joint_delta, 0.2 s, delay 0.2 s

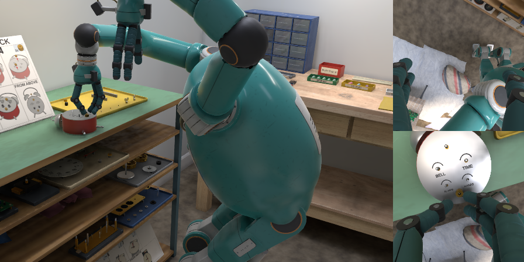R joints 124 46 -67 100 100 -99 -149, 478 -21 81, 1 0 -100, -63 -78 0, 14, tips 0 -16 145, 12 15 147, -12 15 147. L joints 78 145 -8 107 -31 115 -63, 248 363 328, 0 0 -100, 0 -100 0, 126, tips 0 75 145, 12 -74 147, -12 -74 147. Torso joints 329. Base. Camera 14 1334 559, 8 -93 -36, -99 -11 6

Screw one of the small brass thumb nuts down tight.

R490502496499489504489499t500500500i500500500m500500500 B500500500
